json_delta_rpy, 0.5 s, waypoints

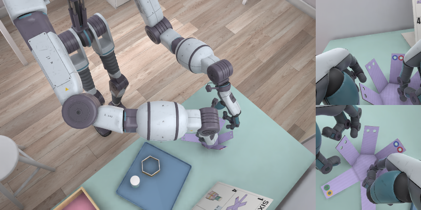R 687 67 857, -57 -3 -82, 79 23 -56, 0, tips 44 96 117, 40 135 150, 7 50 80. L 733 187 863, 8 -36 -93, -97 -24 1, 35, tips 23 -20 140, 23 -97 141, 9 -54 93. Base. Camera 853 -399 1932, -31 35 -88, 68 73 6

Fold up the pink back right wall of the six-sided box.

{"right": {"position": {"x": -1.1, "y": 0.6, "z": -5.7}, "rotation": {"roll": -0.5, "pitch": 1.3, "yaw": 0.4}, "thumb": {"thumb_x": 1.1, "thumb_y": 0.8, "thumb_z": 0.8}, "index": {"index_x": 2.0, "index_y": 9.0, "index_z": -4.0}, "middle": {"middle_x": 0.0, "middle_y": 0.0, "middle_z": -0.1}}, "left": {"position": {"x": 1.0, "y": 1.3, "z": -0.8}, "grip": 0.17, "thumb": {"thumb_x": 1.2, "thumb_y": -11.4, "thumb_z": -6.6}, "index": {"index_x": 2.1, "index_y": 11.3, "index_z": -6.4}, "middle": {"middle_x": 0.0, "middle_y": 0.0, "middle_z": 0.1}}, "base": {"forward": 0.0, "left": -0.3, "turn_left": 0.0}}
